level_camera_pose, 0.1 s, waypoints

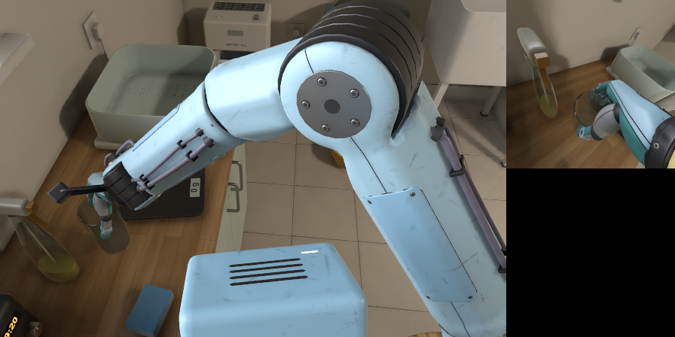R -309 647 446, -30 94 -16, -47 0 89, 68, tips 15 8 125, 21 90 125, 4 91 125, -12 87 122, -27 89 109. Camera 1598, -1 75 66, 100 1 0
R423662361470594484453500589068t500500500i500500500m500500500r500500500l500500500

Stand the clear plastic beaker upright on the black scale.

R428662382472594482447500585053t501515500i499488500m500496500
